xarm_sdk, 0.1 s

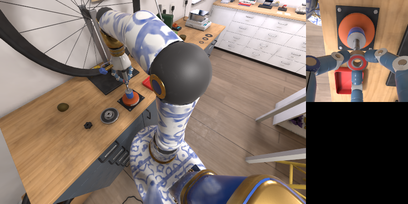R 409 5 176, 0 1 -100, 98 -18 0, 25, tips 0 -20 146, 18 11 146, -18 11 146. Base. Camera -1 111 554, 47 -32 -83, -57 -82 0
arm.set_servo_cartesian([409.0, 5.3, 175.9, -179.9, -0.6, 79.7])
arm.set_gripper_position(152)
arm.move_thumb(0.0, -20.0, 146.2)
arm.move_index(17.8, 10.9, 146.2)
arm.move_middle(-18.3, 10.7, 145.7)
base.move(0.0, 0.0, 0.0)

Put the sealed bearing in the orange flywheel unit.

arm.set_servo_cartesian([408.2, 5.9, 174.7, -180.0, -0.6, 79.7])
arm.set_gripper_position(61)
arm.move_thumb(0.0, -9.0, 141.2)
arm.move_index(3.9, 3.6, 139.2)
arm.move_middle(-5.0, 3.7, 139.5)
base.move(-0.1, 0.2, 0.0)
